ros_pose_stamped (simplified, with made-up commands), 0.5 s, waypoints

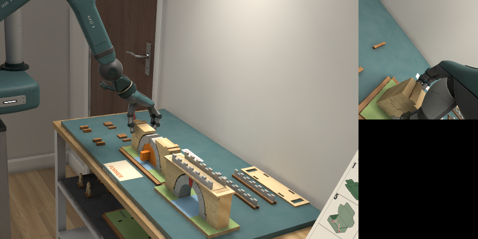R 164 534 112, 16 1 -99, 0 100 1, 61, tips 15 9 125, 21 85 126, 5 85 126. Base. Camera 1558 -208 732, -79 50 -35, 51 86 7
pose: {position: {x: 0.1644, y: 0.5335, z: 0.1123}, orientation: {x: -0.001, y: 0.997, z: 0.004, w: 0.080}}
gripper: {position: 0.0610}
thumb: {thumb_x: 0.0152, thumb_y: 0.0087, thumb_z: 0.1245}
index: {index_x: 0.0206, index_y: 0.0847, index_z: 0.1256}
middle: {middle_x: 0.0046, middle_y: 0.0847, middle_z: 0.1257}
base: {forward: 0.0000, left: 0.0000, turn_left: 0.000}

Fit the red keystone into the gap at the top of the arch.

pose: {position: {x: 0.1530, y: 0.5451, z: 0.1639}, orientation: {x: -0.050, y: 0.993, z: 0.018, w: 0.110}}
gripper: {position: 0.0590}
thumb: {thumb_x: 0.0151, thumb_y: 0.0091, thumb_z: 0.1246}
middle: {middle_x: 0.0036, middle_y: 0.0837, middle_z: 0.1257}
